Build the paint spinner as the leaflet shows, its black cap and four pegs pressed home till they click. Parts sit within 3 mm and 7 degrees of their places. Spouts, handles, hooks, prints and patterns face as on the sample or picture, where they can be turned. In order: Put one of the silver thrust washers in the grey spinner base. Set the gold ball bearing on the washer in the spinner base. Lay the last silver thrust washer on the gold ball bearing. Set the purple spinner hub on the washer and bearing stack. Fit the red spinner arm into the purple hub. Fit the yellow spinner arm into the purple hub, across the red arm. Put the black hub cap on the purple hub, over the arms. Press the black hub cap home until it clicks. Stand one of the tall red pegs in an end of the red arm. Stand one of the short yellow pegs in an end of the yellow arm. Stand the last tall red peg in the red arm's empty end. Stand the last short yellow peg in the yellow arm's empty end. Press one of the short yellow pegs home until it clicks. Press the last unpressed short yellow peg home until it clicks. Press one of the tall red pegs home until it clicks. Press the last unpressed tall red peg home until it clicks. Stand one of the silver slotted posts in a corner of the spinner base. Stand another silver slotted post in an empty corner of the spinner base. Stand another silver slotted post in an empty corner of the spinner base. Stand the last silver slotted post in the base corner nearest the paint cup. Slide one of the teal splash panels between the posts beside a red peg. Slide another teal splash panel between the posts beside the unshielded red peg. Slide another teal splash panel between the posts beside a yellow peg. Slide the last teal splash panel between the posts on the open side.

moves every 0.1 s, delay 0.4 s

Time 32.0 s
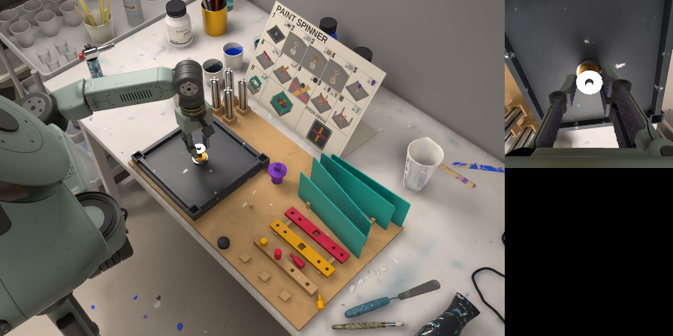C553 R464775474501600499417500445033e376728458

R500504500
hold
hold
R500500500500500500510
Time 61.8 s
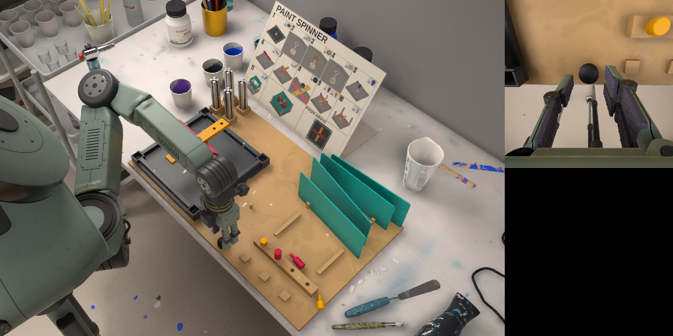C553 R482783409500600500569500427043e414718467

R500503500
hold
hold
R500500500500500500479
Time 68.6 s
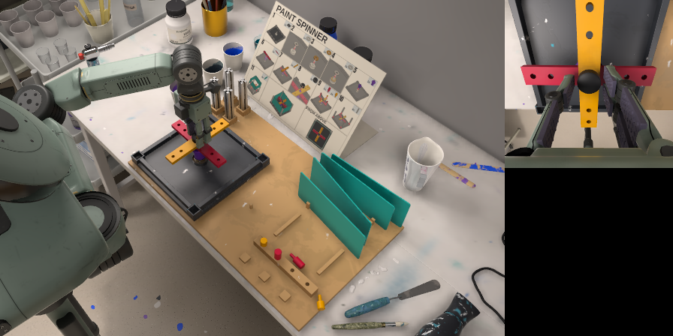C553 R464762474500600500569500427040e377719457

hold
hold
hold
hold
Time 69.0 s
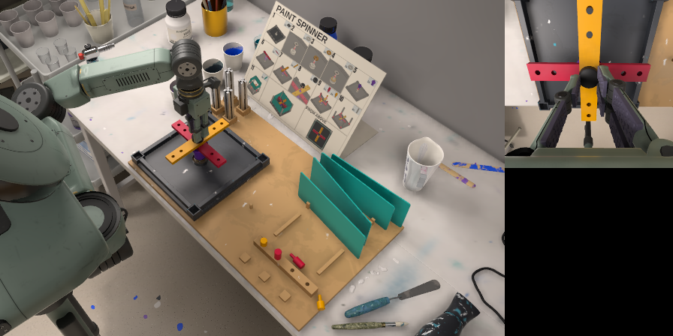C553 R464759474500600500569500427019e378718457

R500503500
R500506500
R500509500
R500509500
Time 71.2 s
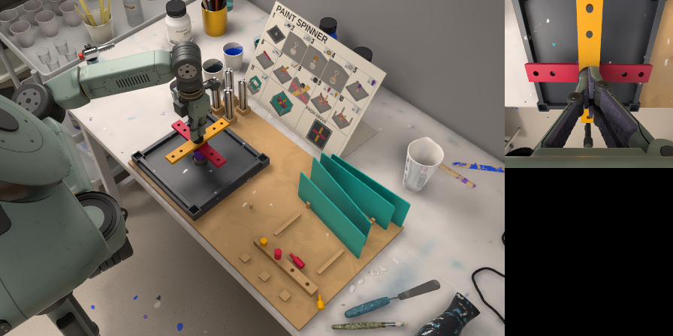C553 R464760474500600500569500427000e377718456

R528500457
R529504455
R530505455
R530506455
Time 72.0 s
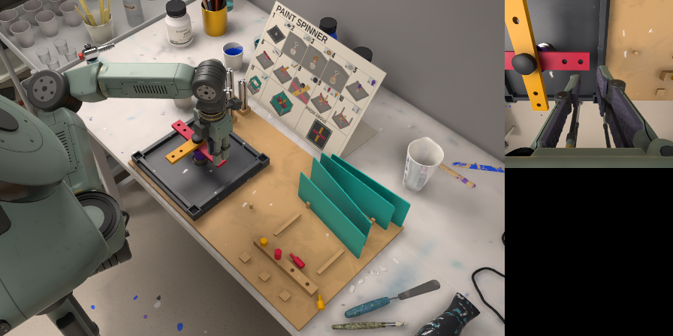C553 R480757451500600501568501427027e391709459

R530508454e552507506
R530510456e551502500
R530510455e555507498
R529511455e555509495
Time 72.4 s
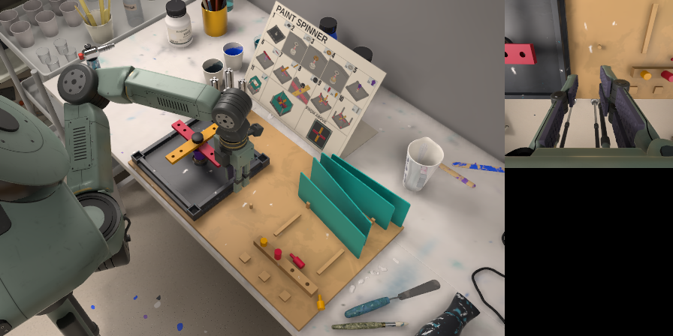C553 R492760433500600501568501427030e408709463

R528513458e551504490
R525515463
R520515469
R512515482
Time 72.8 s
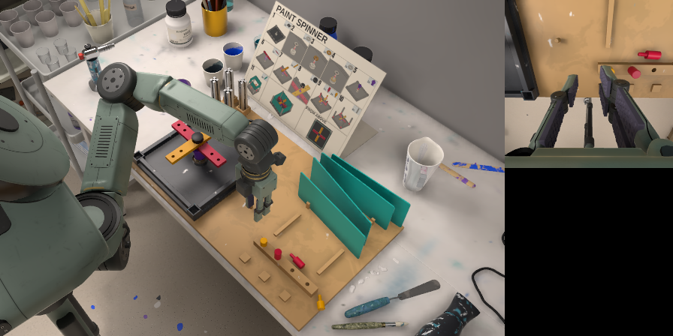C553 R505763414500600501569501427030e431711464

R505513492
R501508499
hold
hold
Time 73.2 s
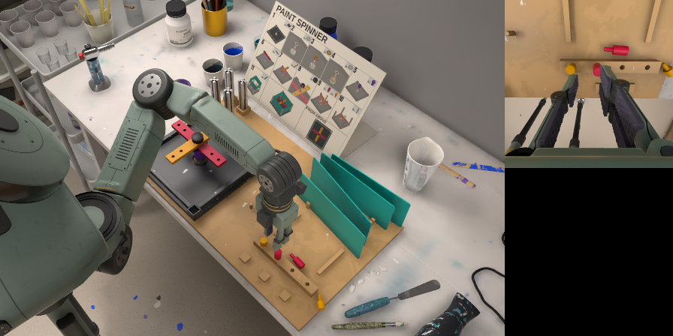C553 R515769399499600501569501427030e449712460

hold
R500505500
R500511500
R500519500
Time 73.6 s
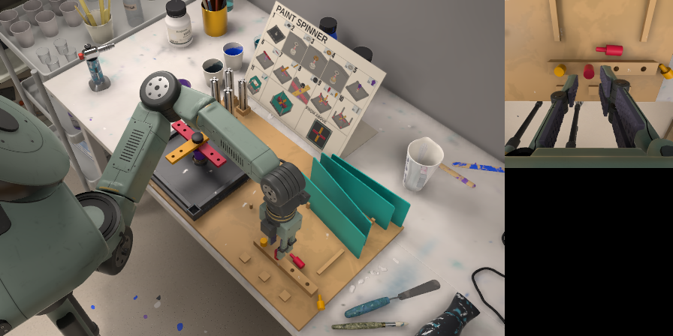C553 R516773397500600500569500427030e452713459

R500524501
R500522501
R500516500
R500509500
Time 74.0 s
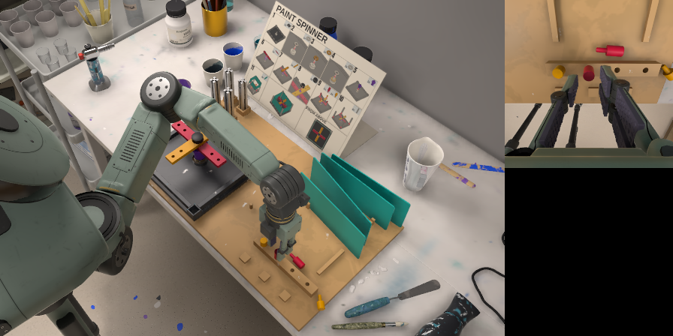C553 R516776397500600500568500427030e452714460

R500505500
hold
hold
R500499500500500500479
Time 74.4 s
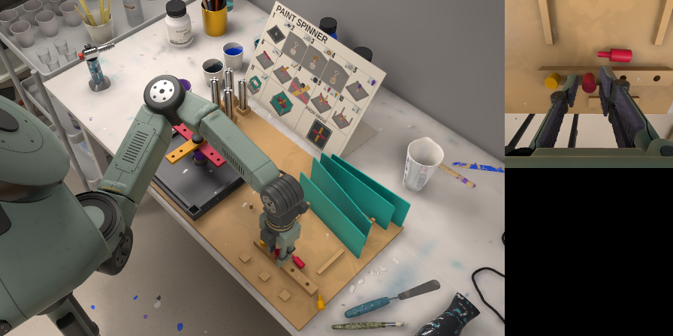C553 R516784397500600500568500427030e453717461

hold
hold
hold
hold
hold
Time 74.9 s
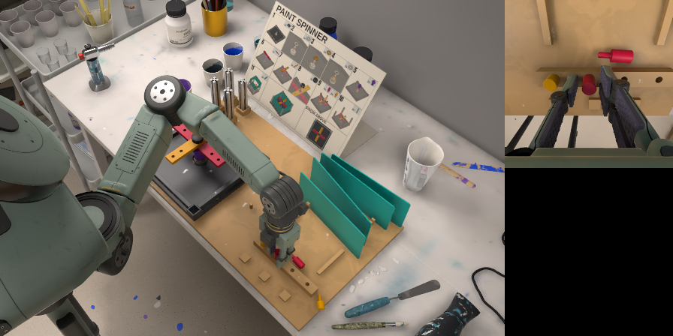C553 R516784397500600500568500427029e453718461

hold
hold
R500499500
R500494500
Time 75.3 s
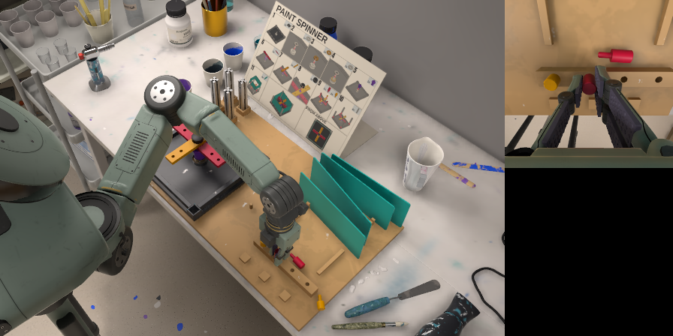C553 R516784397500600500568500427016e453718461

R500488500
R499481502
R496476506
R490474517e478495507
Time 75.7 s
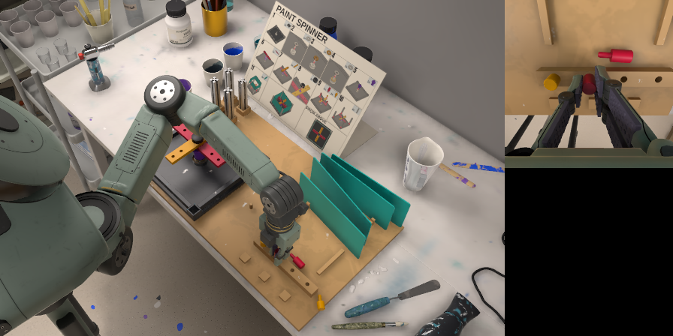C553 R516784397500600500568500427016e453718461

R483476529
R477479539
R474481543
R473483544
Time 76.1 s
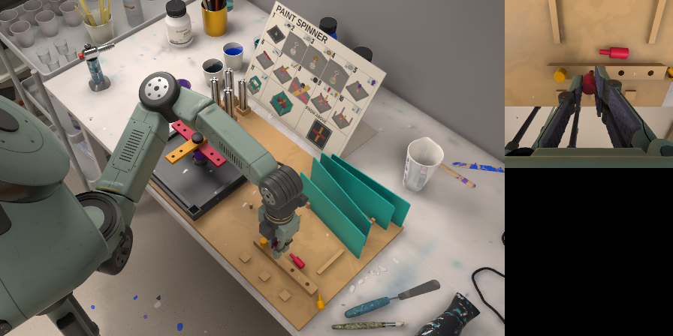C553 R515776398500600500568500427016e451714460

R473484545
R473484546e455509506
R473485546
R473486546
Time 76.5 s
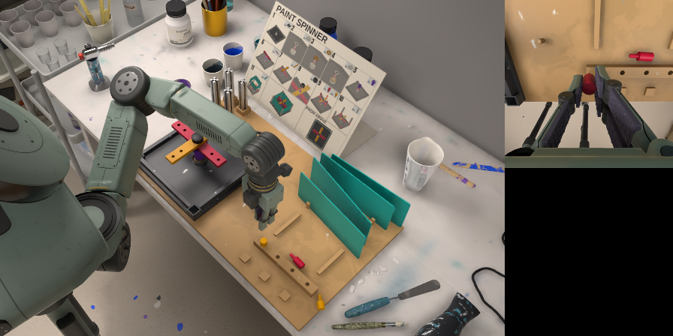C553 R506767414501600500568499427016e434714465

R473488545e458498495
R473489546e458493491
R474490545e463496491
R476494541e470504494
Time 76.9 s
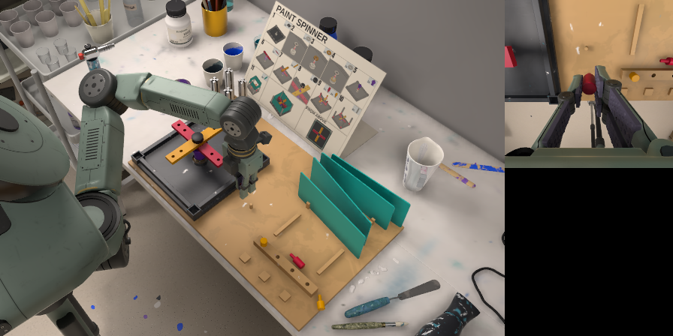C553 R494760433501600500568499427016e415717467

R481500533e476500493
R488506521e483494493
R494508510e490492494
R499506503e496495497
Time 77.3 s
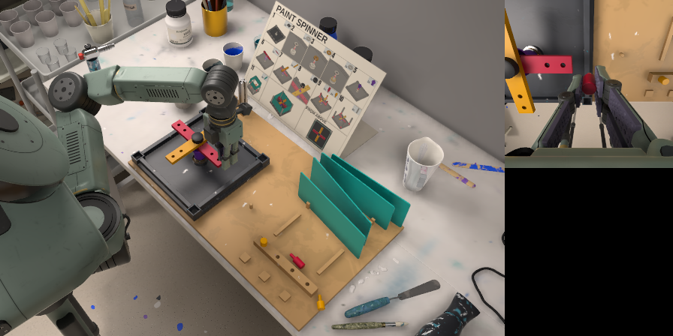C553 R483756451500600500568500427016e398717464

R500503500
hold
hold
R500502500
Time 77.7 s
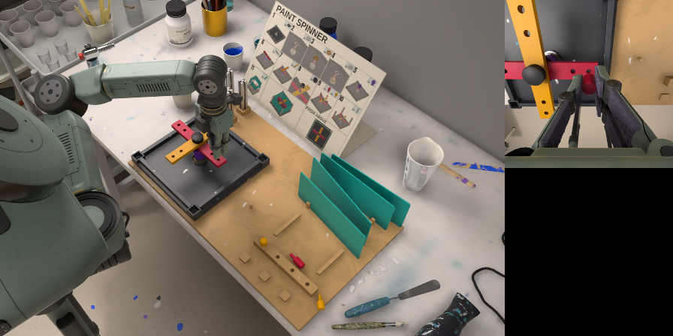C553 R478758459500600500568500427016e390716462

R500505500
R500506500
R500505499
R500504499
R500505500
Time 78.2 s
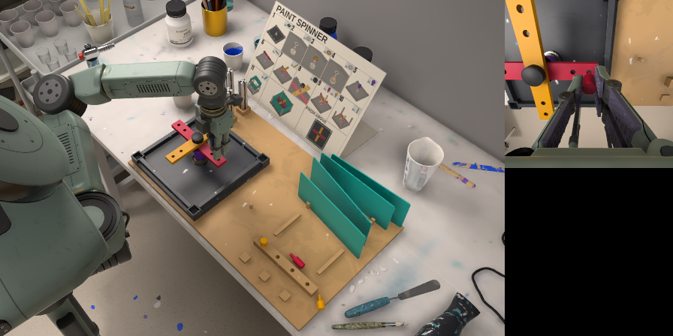C553 R478759459500600500568500427016e390716461

R500504500
R500503500
hold
R500501500
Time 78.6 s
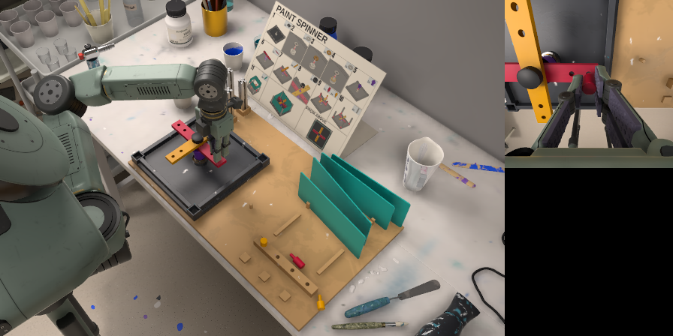C553 R478761459500600500568500427016e390717462

hold
hold
R500502500
R500504500
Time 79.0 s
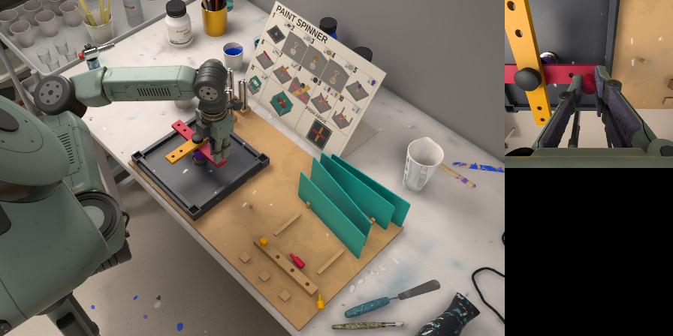C553 R478762459500600500568500427016e390717462

R500505500
R500505500
R500504500
R500502500500500499510
hold
